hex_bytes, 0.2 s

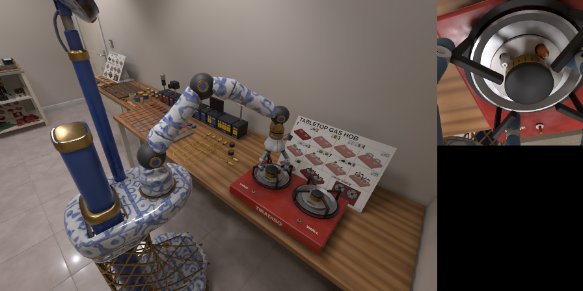R 255 614 771, 2 100 1, 1 1 -100, 115, tips 0 -71 150, 51 36 146, -52 36 146. Base. Camera 731, 1 56 83, 100 -1 0

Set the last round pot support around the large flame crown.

7FE7FF8238008008004BF800800800800800800800800800800800800
